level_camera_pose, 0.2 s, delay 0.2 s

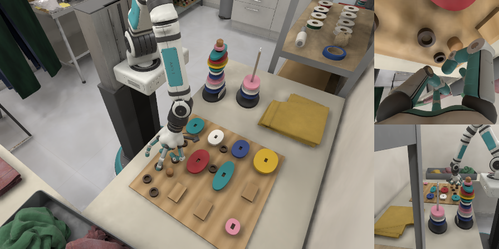R -96 781 501, -31 92 -24, -73 -39 -56, 93, tips 0 28 100, 26 -8 108, 40 54 151, -40 55 151, -26 -8 108. Base. Camera 842, 0 76 65, 100 0 0
R476695375469592476427461444093t500500500i500500500m500500500r500500500l500500500 B500500500

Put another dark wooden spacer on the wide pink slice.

R476695375469592476427461444080t500500499i499500501m494491498r506491498l501501500
